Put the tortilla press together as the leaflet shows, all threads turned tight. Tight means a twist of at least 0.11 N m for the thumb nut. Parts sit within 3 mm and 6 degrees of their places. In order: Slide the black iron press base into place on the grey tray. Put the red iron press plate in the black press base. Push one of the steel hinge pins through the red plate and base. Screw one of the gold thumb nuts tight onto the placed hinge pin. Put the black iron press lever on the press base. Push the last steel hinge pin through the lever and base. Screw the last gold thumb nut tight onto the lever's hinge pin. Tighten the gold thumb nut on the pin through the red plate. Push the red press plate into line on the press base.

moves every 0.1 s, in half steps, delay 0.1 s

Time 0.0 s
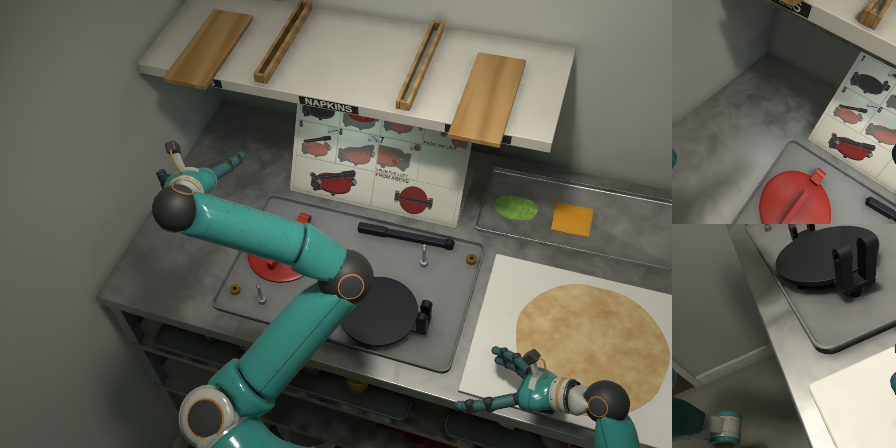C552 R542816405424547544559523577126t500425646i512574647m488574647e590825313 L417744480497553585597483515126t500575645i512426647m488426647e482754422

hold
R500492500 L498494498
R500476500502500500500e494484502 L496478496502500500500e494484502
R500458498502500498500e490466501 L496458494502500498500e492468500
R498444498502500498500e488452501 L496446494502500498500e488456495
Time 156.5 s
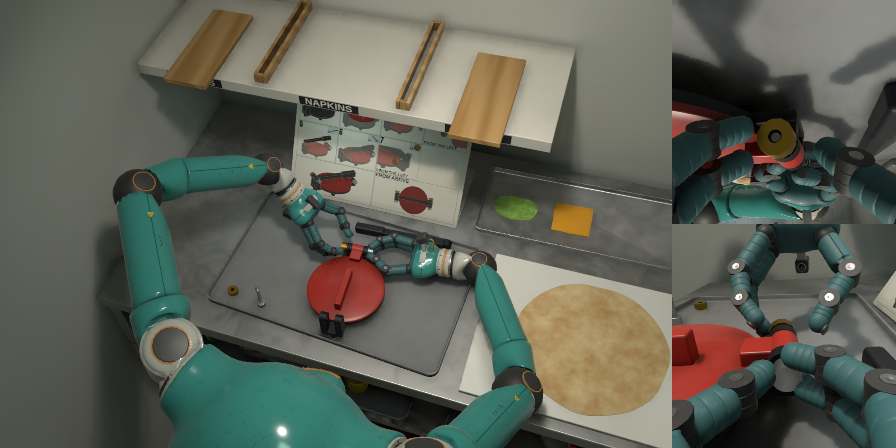C552 R494831492405510530530500595006t500487645i512507645m488513646e557822400 L476829500563570467550496586036t500527645i512474646m488474647e383759479

L503486514
L510482533
L514494542e535502510
L515516544e538516513
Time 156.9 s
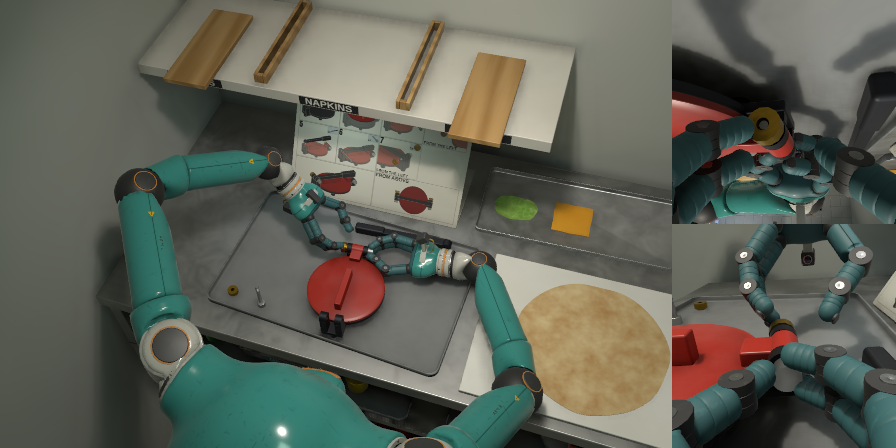C552 R494831492405510530530500595006t500487645i512507645m488513646e557822400 L477826505563570467550496586036t500527645i512474646m488474647e387759480

L509524529
L499522504
L497504486
L492494477
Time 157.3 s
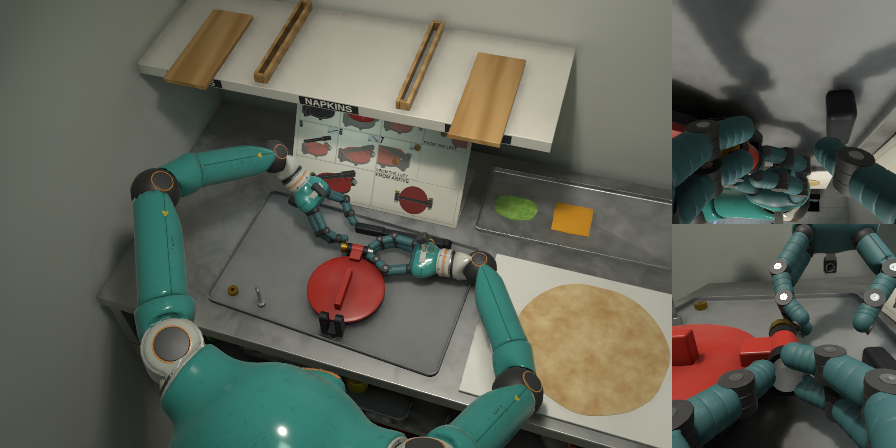C552 R494831492405510530530500595006t500487645i512506645m488513646e557822400 L478830509563570467550496586035t500527645i512474646m488476646e389761482

L491494471
L492502469m500492501
L491506471m500491502
L491498473m500486503
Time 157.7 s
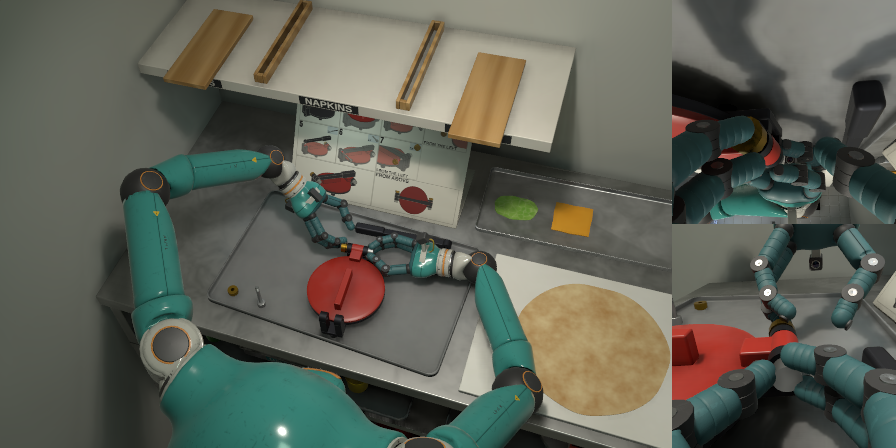C552 R494831492405510530530500595006t500487645i512506645m488513646e557822400 L477828504564570467550495587030t500527645i512474646m488485643e385759480

L498490490m500483505
L508482523m500491502
L514492542m500501500
L513516546
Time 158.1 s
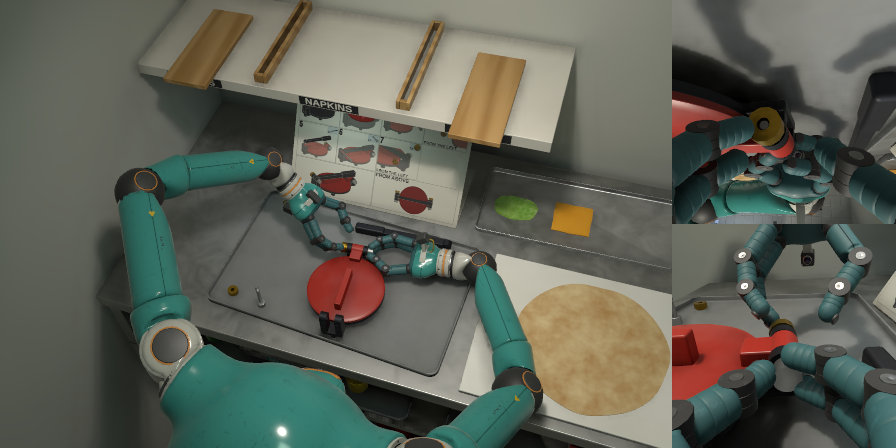C552 R494831492405510530530500595006t500487645i512507645m488513646e557822400 L477826505563570467550495586038t500527645i512474646m488470647e387759480

L509524529
L500520502
L494508485
L492496477
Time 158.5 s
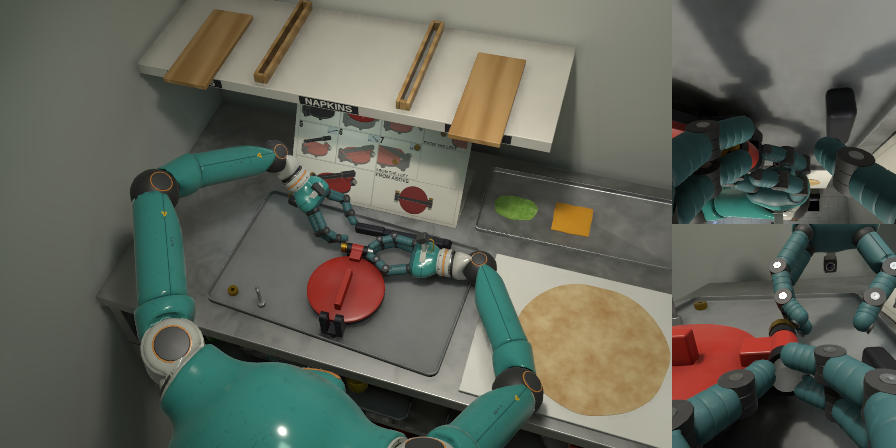C552 R494831492405510530530500595006t500487645i512506645m488513646e557822400 L479829509563570467550496586035t500527645i512474646m488476646e389762482

L493494473
L492500469m500491502e484484492
L490502469m500489502
L491498473m500485503
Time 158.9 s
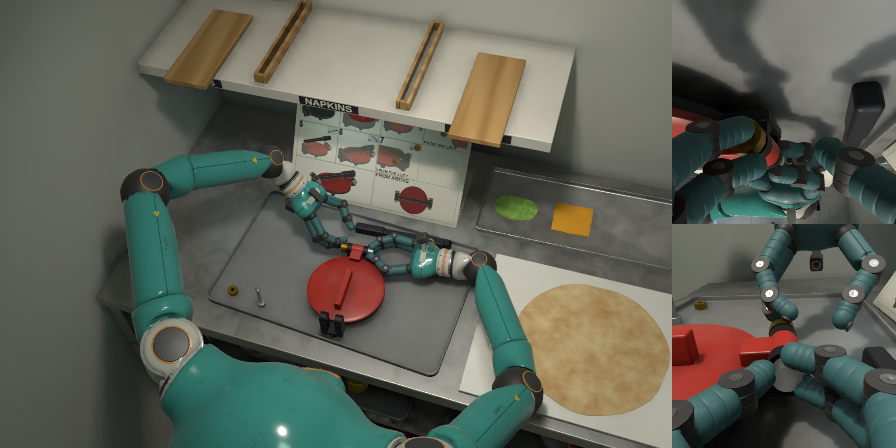C552 R494831492405510530530500595006t500487645i512506645m488513646e557822400 L477828504564570467550495587031t500527645i512474646m488484644e385759480

L498492490m500483504
L508480523m500491502
L514490542m500501500
L515516546
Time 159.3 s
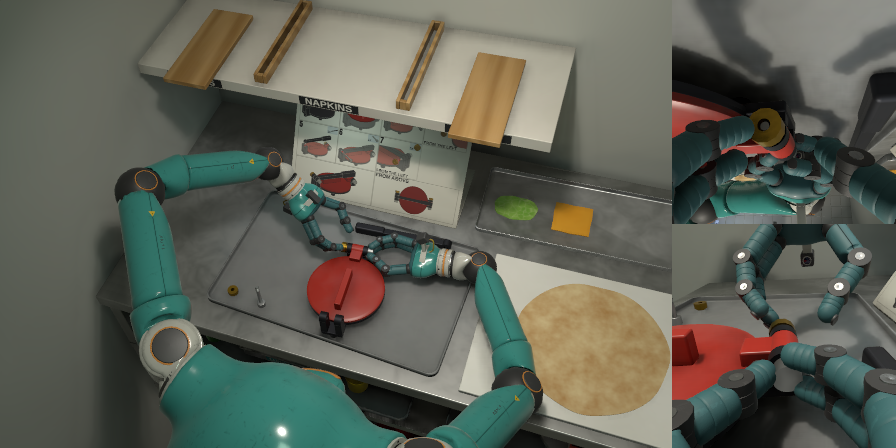C552 R494831492405510530530500595006t500487645i512507645m488513646e557822400 L477825505563570467550495586038t500527645i512474646m488469647e387759480

L509526529m500504499
L501520504m500503500
L494506485
L492496477
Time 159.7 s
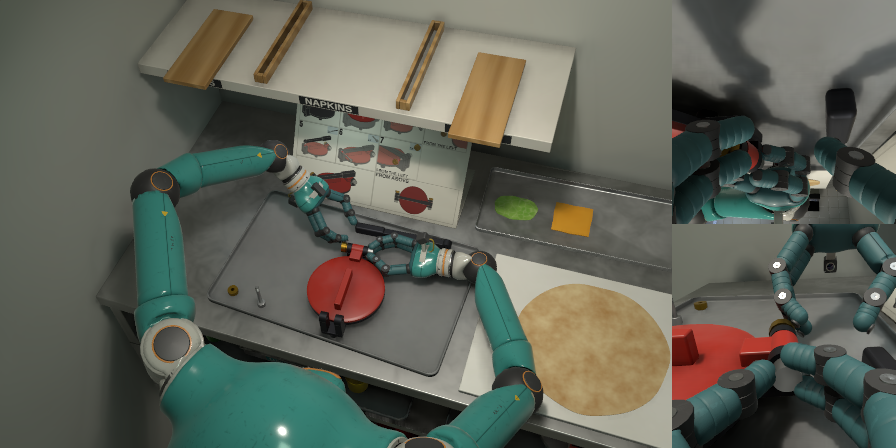C552 R494831492405510530530500595006t500487645i512506645m488513646e557822400 L479829509563570467550496586035t500527645i512474646m488476646e389762482

L491494473m500496501
L492500469m500492502
L492504467m500488503
L490506469m500485503
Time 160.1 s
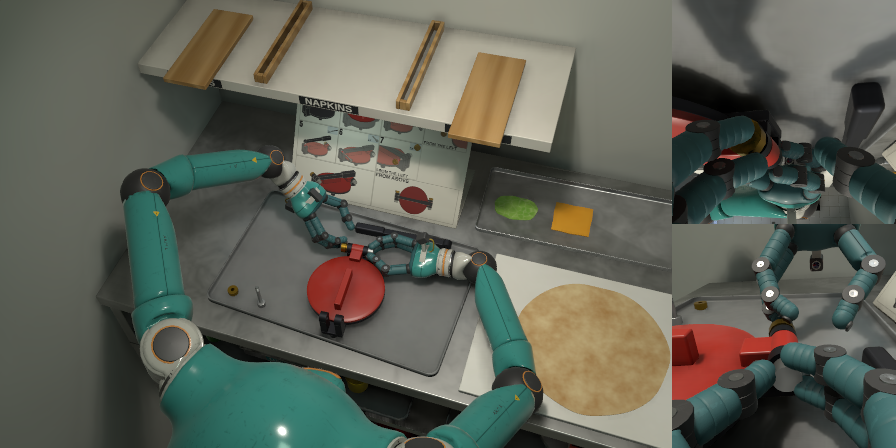C552 R494831492405510530530500595006t500487645i512506645m488513646e557822400 L477828504564570467550495587030t500527645i512474646m488485643e385759480

L492504475m500481505
hold
Lm500498500
Lm500504499
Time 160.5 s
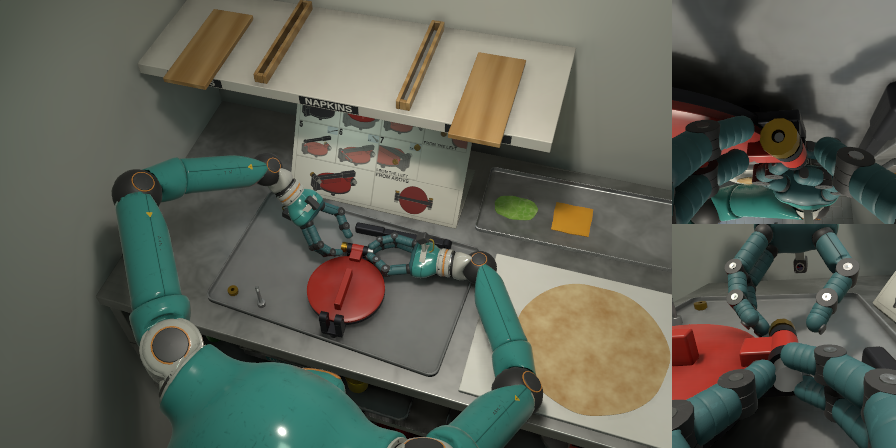C552 R494831492405510530530500595006t500487645i512507645m488513646e557822400 L476829500563570467550496586038t500527645i512474646m488468648e383759479

Lm500505499
L500502500496500501500t500496500i500504500m500506499
L500502500490500502500m500506499
L500504502483500504500m500505500e522504507
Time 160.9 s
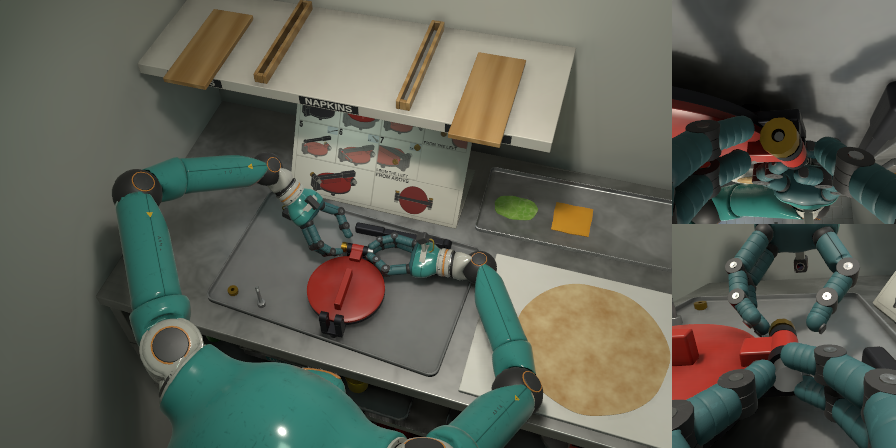C552 R494831492405510530530500595006t500487645i512507645m488513646e557822400 L476829500563569465550498586033t500525645i512476646m488474647e384759480

L500508502477500508500t500495499i500504499m500505499
L500510502473500509500t500499500i500501500m500502500
L500510500471500509500t500495499i500504499m500503499
L500508500471500507500t500501501i500499501m500500501
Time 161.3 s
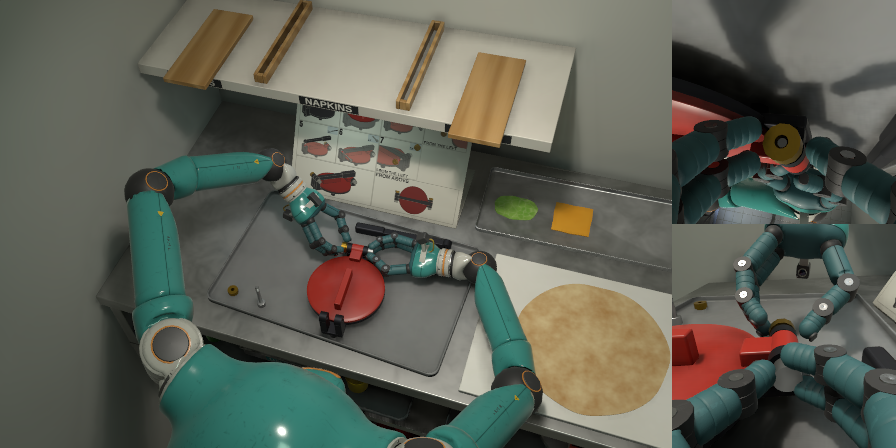C552 R494831492405510530530500595006t500487645i512507645m488513646e557822400 L476830500559566453550516585025t500521645i512479646m488479646e391763482

L500508500471500507500
L500508500475500508500
L500506502481500507500
L499504502488500503500t500495500i500505500m500506500
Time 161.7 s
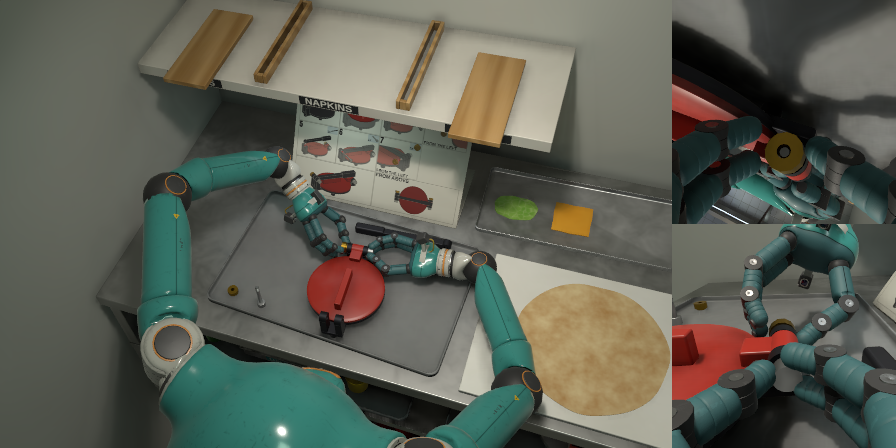C552 R494831492405510530530500595006t500487645i512507645m488513646e557822400 L475832499555558441548536580026t500522646i512479647m488479647e397769484

L500502500
Lt500494500i500505500m500506500
L500502500502500500500t500499500i500505500m500506500
Li500505500m500501500
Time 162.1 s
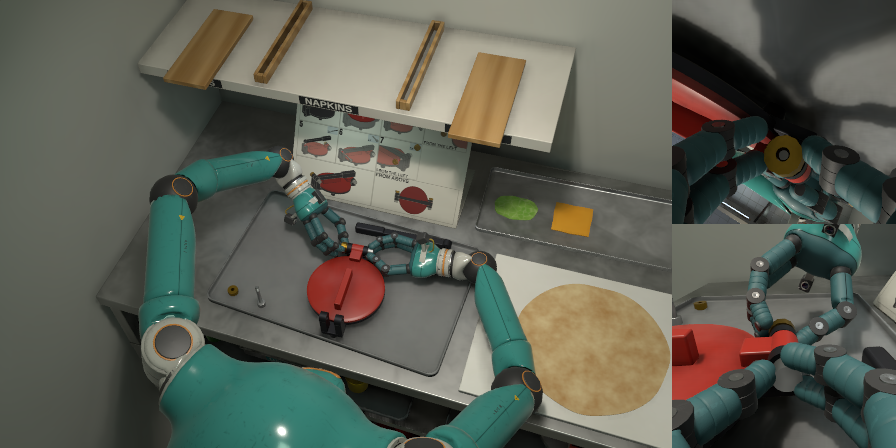C552 R494831492405510530530500595006t500487645i512506645m488513646e557822400 L475832499555557439548539579019t500519646i512483647m488483647e397769484

L500500500502500500500t500494498i500503499m500505498
L500500500510500498500t500485494i500508496m500511495
L500500498519500495500t500477490i500513494m500517493
L500498498527500491500t500476488i500514493m500520491
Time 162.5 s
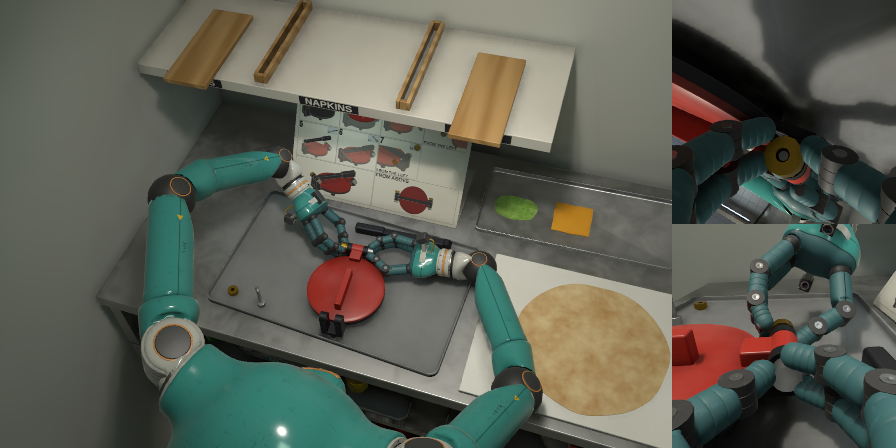C552 R494831492405510530530500595006t500487645i512506645m488513646e557822400 L475832499556559442548533581013t500517645i512489645m488484647e394767483

L500498498533500490500t500477489i500510496
L499498496534500489500m500521491
L497498495533500492500i500501500
L497498497525500494500t500479490
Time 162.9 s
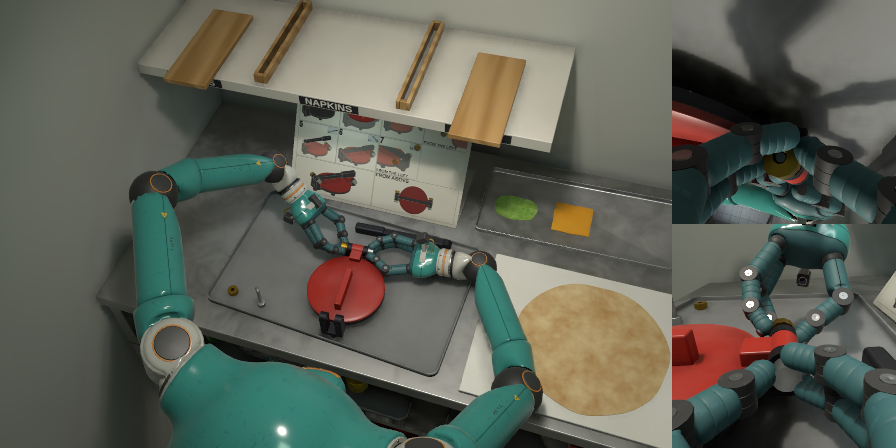C552 R494831492405510530530500595006t500487645i512506645m488513646e557822400 L476832500561567458550509586005t500515645i512501640m488484647e386762481

Lm500520492e493486496
L499500496504502499500
Lt500480491i500499501
hold
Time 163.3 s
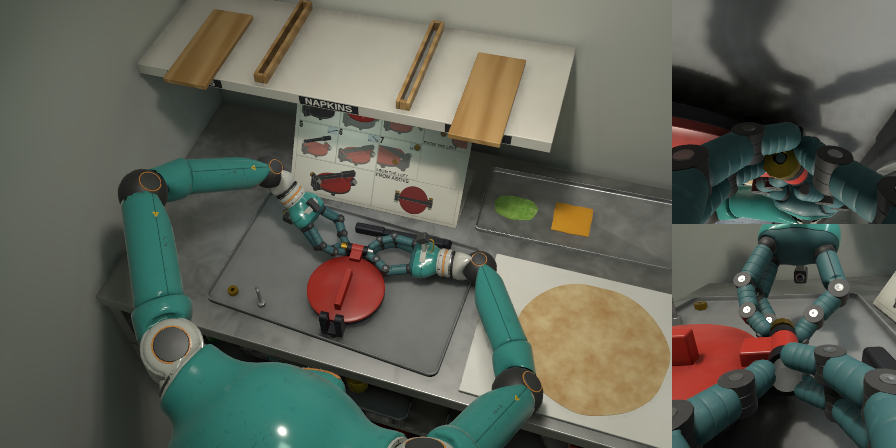C552 R494831492405510530530500595006t500487645i512506645m488513646e557822400 L476832500562569463550501587005t500515645i512501640m488484647e385760480

Lt500490496m500510497
L497500497498500500500t500500499i500501499m500501500
Lt500501499i500499499m500498500
L500502498496500501500t500502500i500497500m500497500
L500500500490500502500t500502500i500495501m500496500
